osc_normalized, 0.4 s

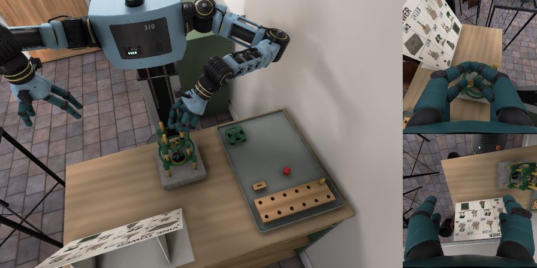R 443 -250 446, 0 0 -100, 0 100 0, 112, tips 19 -66 131, 19 66 131, -19 66 131, -19 -66 131. L 449 75 315, 21 -68 -70, -96 -30 0, 0, tips 19 8 131, 19 -6 131, -19 -11 131, -19 13 132. Base. Camera 960 114 951, -59 4 -81, 16 99 -6

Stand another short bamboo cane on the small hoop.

[0.000, 0.000, 0.000, 0.000, 0.000, 0.000, -1.00, 0.000, 0.000, 0.000, 0.000, 0.000, 0.000, 0.000, 0.000, 0.000, 0.000, 0.000, 0.000, 0.019, 0.009, -0.024, -0.021, 0.062, 0.000, 1.00, 0.000, 0.000, 0.000, 0.000, 0.000, 0.000, 0.000, 0.000, 0.000, 0.000, 0.000, 0.000, 0.000, 0.000, 0.000]
